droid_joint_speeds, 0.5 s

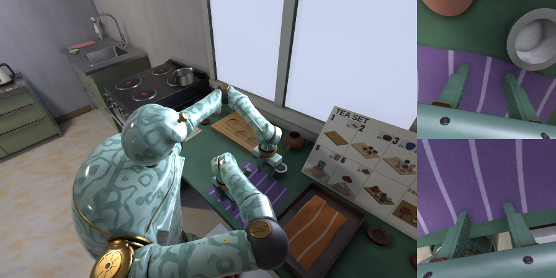R joints 120 -4 -100 111 -111 91 -136, 353 79 807, 0 1 -100, 68 -73 -1, 44. L joints 122 50 -109 114 123 -94 135, 510 225 806, -1 -1 -100, 70 -71 0, 46. Torso joints 150. Base. Camera 392 -385 1519, -13 76 -64, 99 7 -12

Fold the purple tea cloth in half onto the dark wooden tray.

[-0.02, -0.01, -0.03, 0.00, -0.02, -0.02, 0.01, 0.60, -0.03, 0.00, 0.00, 0.00, -0.04, 0.02, -0.01, 0.58, 0.000, 0.000, 0.000, 0.000]
